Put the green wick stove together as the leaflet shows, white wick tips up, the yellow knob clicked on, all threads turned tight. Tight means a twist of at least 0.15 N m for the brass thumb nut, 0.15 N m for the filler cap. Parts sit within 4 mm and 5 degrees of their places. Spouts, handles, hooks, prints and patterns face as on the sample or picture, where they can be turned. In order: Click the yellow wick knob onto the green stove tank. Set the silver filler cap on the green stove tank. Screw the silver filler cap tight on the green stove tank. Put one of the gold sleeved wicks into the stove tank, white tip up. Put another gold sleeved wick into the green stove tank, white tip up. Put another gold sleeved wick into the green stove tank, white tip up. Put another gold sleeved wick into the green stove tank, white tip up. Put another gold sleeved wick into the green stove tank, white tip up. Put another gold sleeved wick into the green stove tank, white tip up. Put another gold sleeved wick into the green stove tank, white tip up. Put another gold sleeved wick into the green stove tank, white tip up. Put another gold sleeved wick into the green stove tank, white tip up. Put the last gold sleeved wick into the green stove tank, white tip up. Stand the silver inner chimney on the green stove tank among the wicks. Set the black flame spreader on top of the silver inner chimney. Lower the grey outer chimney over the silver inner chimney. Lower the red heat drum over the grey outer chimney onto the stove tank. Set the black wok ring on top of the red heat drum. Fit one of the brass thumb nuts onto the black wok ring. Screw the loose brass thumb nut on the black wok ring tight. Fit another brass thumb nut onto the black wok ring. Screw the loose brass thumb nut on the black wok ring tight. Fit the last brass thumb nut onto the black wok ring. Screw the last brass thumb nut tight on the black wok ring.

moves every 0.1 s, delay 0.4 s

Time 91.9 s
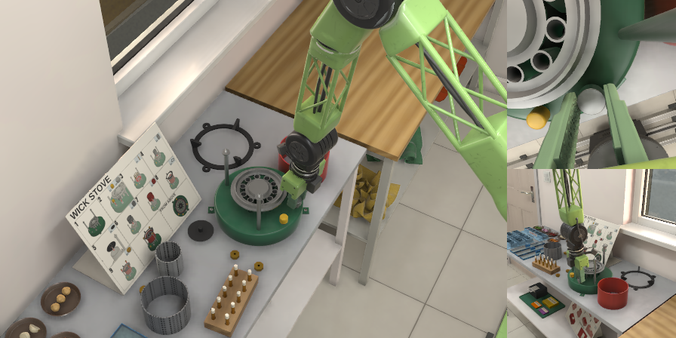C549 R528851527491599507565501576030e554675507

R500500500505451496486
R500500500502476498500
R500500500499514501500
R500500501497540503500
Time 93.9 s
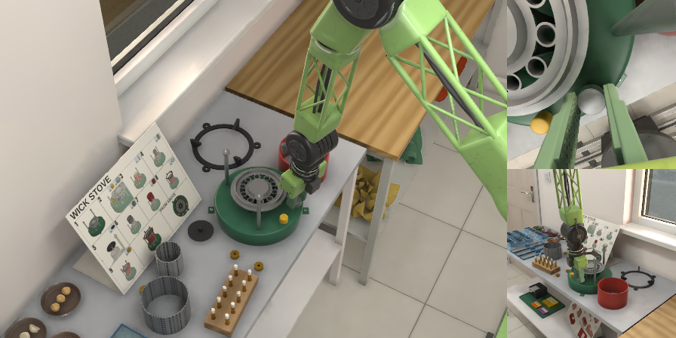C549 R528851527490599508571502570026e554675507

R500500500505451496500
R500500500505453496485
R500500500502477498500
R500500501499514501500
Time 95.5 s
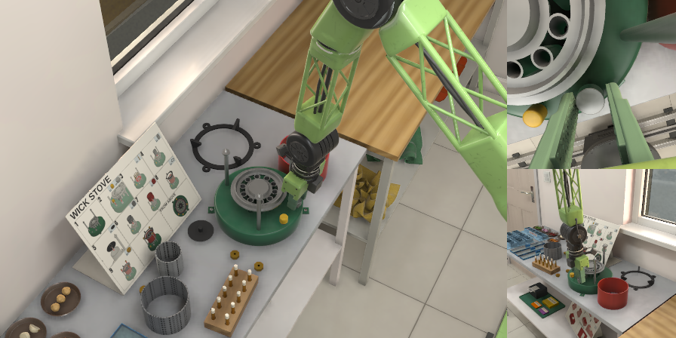C549 R528851527490599508552499585031e554675507

R500500500500500500500
R500500500497531502500
R500500500496547503500
R500500500495550504500
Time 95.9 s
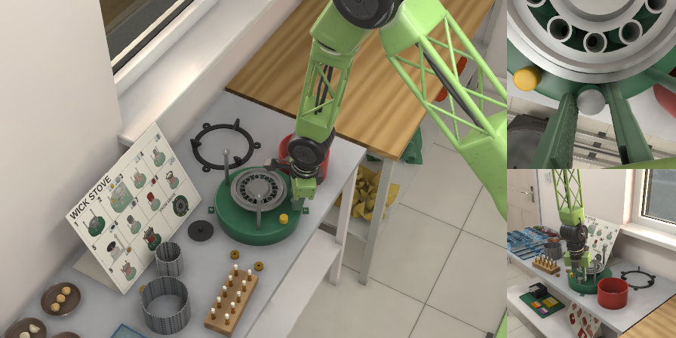C549 R528851527490599507483491598031e554675507

R500500500496549504500
R500500500496547503500
R500500500497529502510
R499499500500494499505
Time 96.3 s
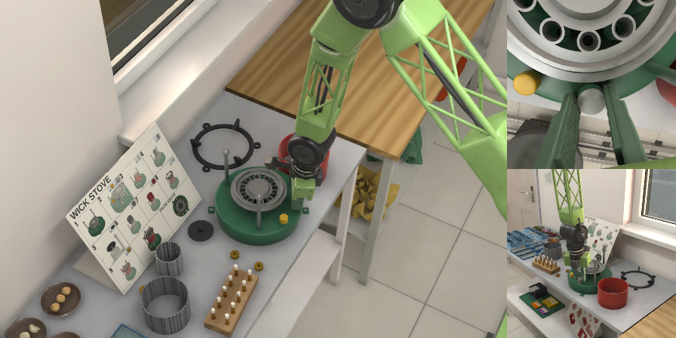C549 R528851527490599507510494599026e554675507

R499499500503467497500
R499499500504456497500
R500500500504453497500
R500500500504453496500
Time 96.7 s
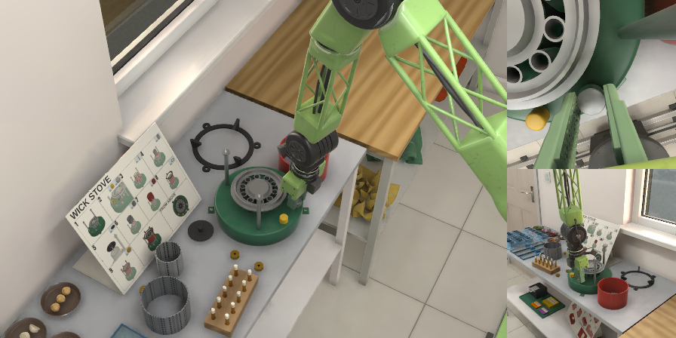C549 R528851527490599508564500577030e554675507

R500500500504454496500
R500500499503472498486
R500500500500507501500
R500500500497534503500
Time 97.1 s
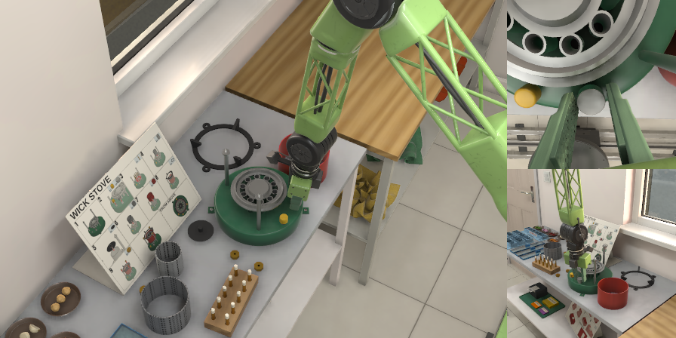C549 R528851527490599507513494599031e554675507

R500500501496546503500
R500500500496549503500
R500500500496548504500
R500500500496546504500
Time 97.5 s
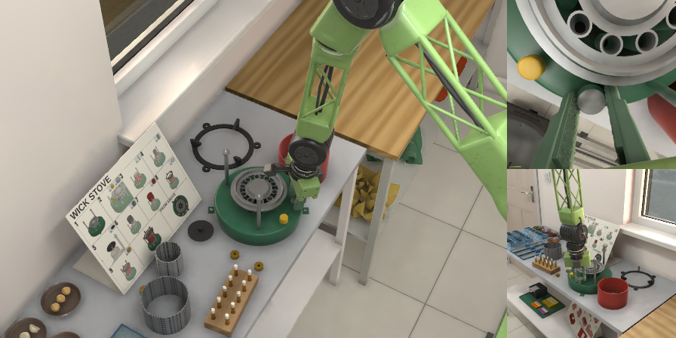C549 R528851527490599507478491597027e554675507

R500500500497529502510
R500500500500495499505
R499500500503468497500
R499500500504456497500
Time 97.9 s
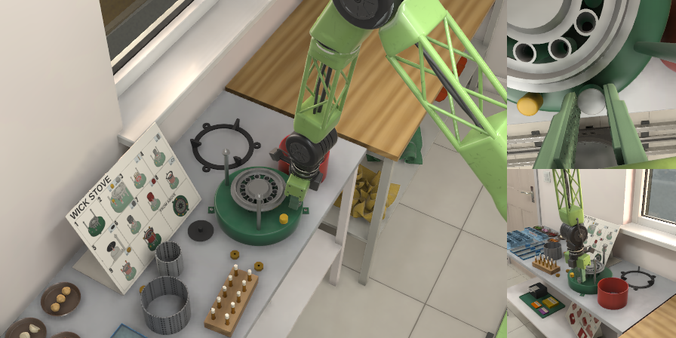C549 R528851527490599508544497590026e554675507

R500500500504453496500
R500500500504453496500
R500500500504455497500
R500500499503472498485
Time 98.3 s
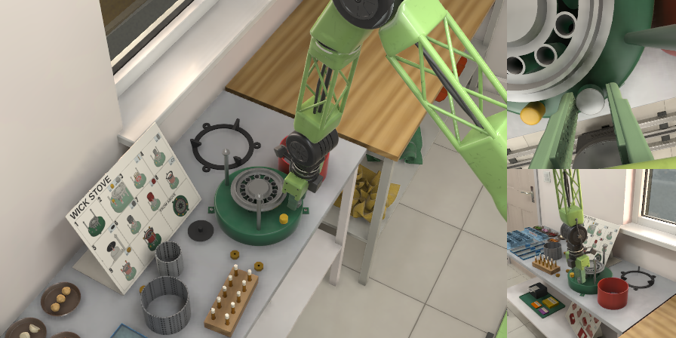C549 R528851527490599508546498589031e554675507

R500500500500507501500
R500500500497534502500
R500500500496545503500
R500500500496547504500
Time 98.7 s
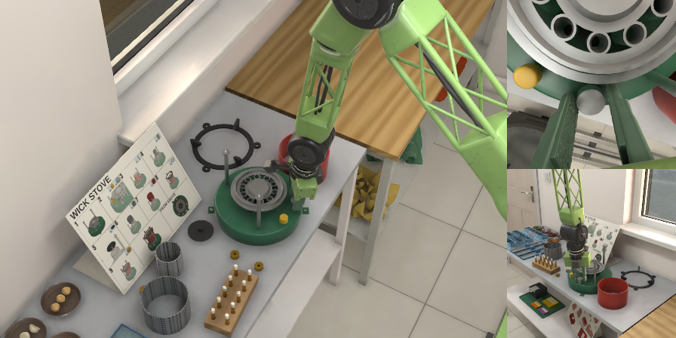C549 R528851527490599507479491597031e554675507

R500500500496547504500
R500500500496545503500
R500500500496533502510
R499499500499501500505
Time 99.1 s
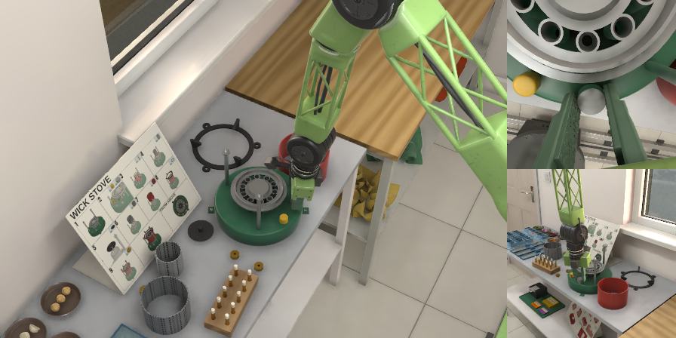C549 R528851527491599507510494599026e554675507

R499499500502472498500
R499499500504458497500
R500500500504455497500
R500500500504455497500
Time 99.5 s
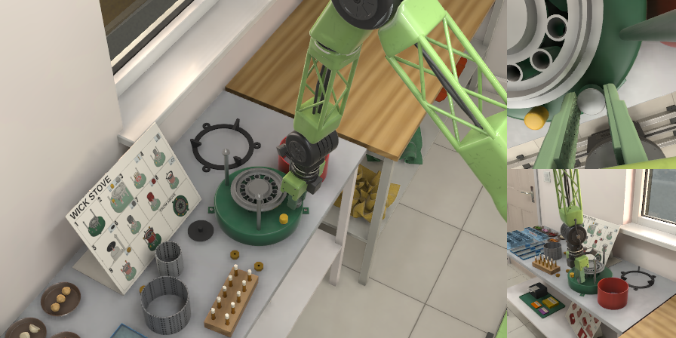C549 R528851527490599508564500577026e554675507

R500500500504456497500
R500500500504463497485
R500500500501494499500
R500500500498526502500
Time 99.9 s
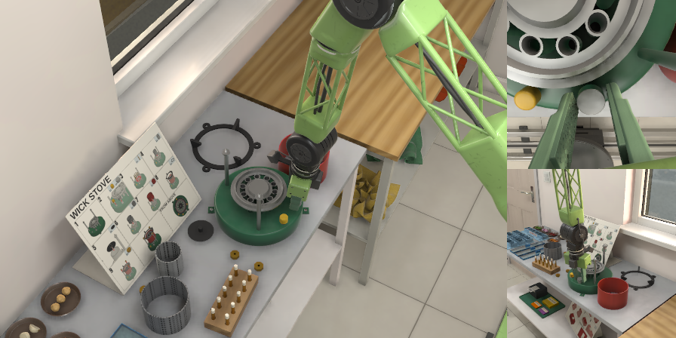C549 R528851527490599507517494598031e554675507

R499500500496543503500
R500500500496547503500
R500500500496547504500
R500500500496546504500
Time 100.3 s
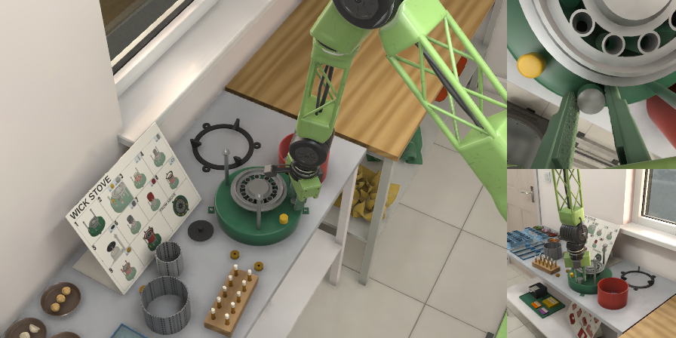C549 R528851527490599507474491596028e554675507

R499500500496543503510
R499500500498516501505
R499500500501482498500
R499499500503462497500
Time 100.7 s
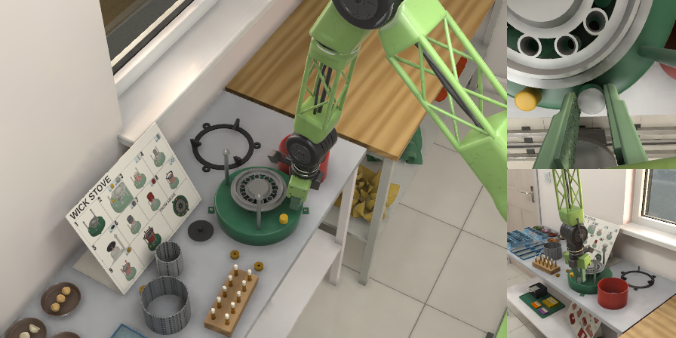C549 R528851527490599508536496593026e554675507

R500499500504457497500
R500500500504456497500
R500500500504457497500
R500500500504458497500
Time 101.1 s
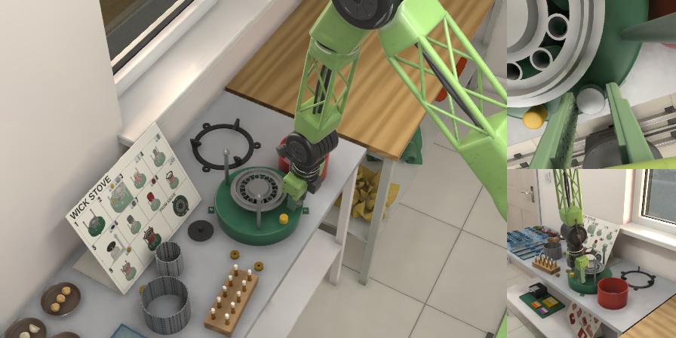C549 R528851527490599507554499584032e554675507

R500500500502477498485
R500501500499512501500
R500500500497537503500
R500500500496546503500
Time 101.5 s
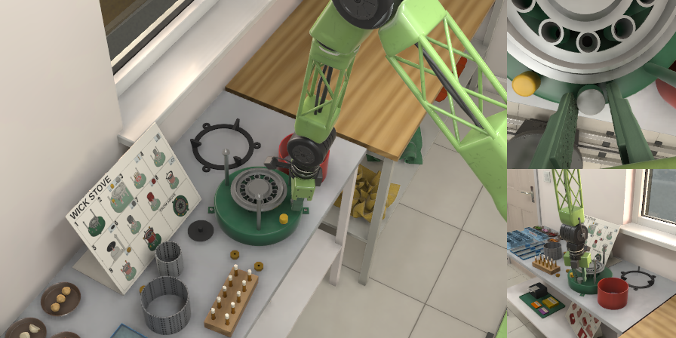C549 R528851527490599507492492599032e554675507

R500500500496546503500
R500500500496544503500
R500500500496542503500
R500500500497537503500
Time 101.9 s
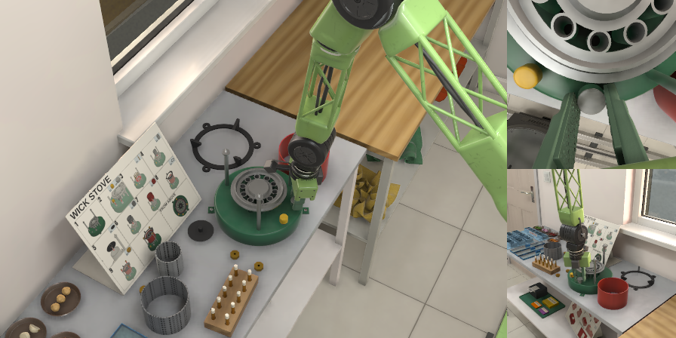C549 R528851527490599507496492600027e554675507

R500500500498522502500
hold
hold
R500500500500500500500
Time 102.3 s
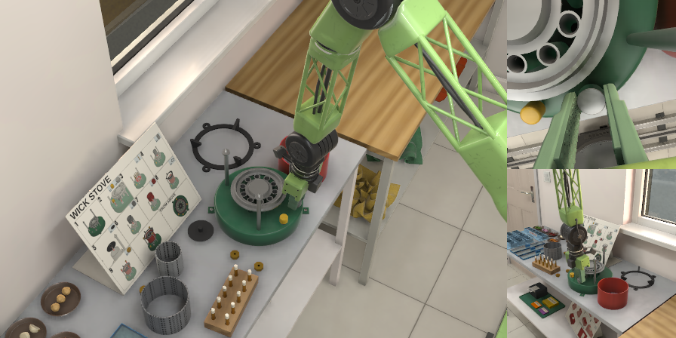C549 R528851527490599508557499582026e554675507

hold
hold
hold
hold
hold
